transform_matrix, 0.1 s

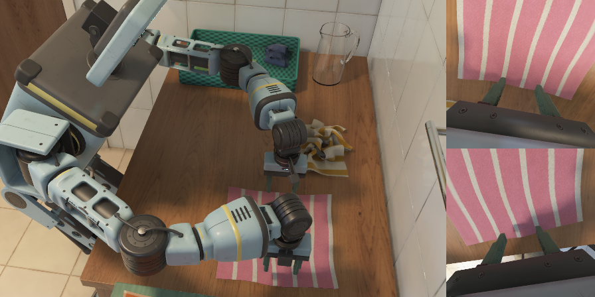R 651 -243 47, -1 0 -100, 99 14 -1, 61. L 611 5 48, 0 0 -100, -99 -15 0, 61. Base. Camera 660 -848 1021, -18 69 -70, 97 25 0
right matrix: -0.142 0.990 -0.010 0.651 0.990 0.142 -0.001 -0.243 0.001 -0.010 -1.000 0.047; gripper: 0.061
left matrix: 0.152 -0.988 -0.004 0.611 -0.988 -0.152 -0.004 0.005 0.003 0.005 -1.000 0.048; gripper: 0.061
base: 0.000 0.000 0.000

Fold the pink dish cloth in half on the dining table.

right matrix: -0.142 0.990 -0.010 0.650 0.990 0.142 -0.001 -0.242 0.001 -0.010 -1.000 0.042
left matrix: 0.151 -0.988 -0.004 0.610 -0.988 -0.151 -0.004 0.007 0.003 0.005 -1.000 0.044
